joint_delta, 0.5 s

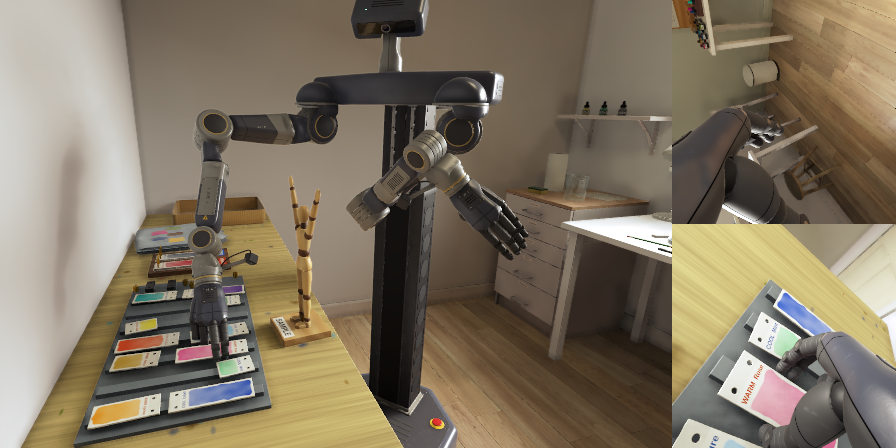R joints 24 84 -146 66 22 11 78, 554 -126 26, 2 3 -100, 63 78 3, 57, tips 15 11 124, 24 83 126, 7 83 126, -10 40 66, -22 39 60. L joints -70 46 82 135 -95 -93 -35, 199 342 276, -70 29 -65, -58 -76 29, 96, tips 15 12 123, 21 -106 124, 4 -106 125, -13 -107 122, -28 -104 102. Torso joints 608. Base. Camera 1071 516 533, -80 -53 -27, -55 83 1

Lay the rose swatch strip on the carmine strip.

R501496501497499499498480t500506500i500497500m500495500r500500497l501500498 B500500500
